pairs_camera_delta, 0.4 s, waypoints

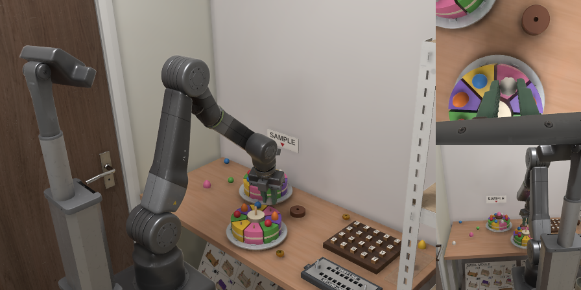R 176 185 1713, 17 78 60, 90 13 -42, 23. Base. Camera 999, -7 -91 -41

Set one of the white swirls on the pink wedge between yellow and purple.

position x=+2 y=+23 z=+10 rotation rx=-0.3 ry=-0.7 rz=-0.4 grip=-23
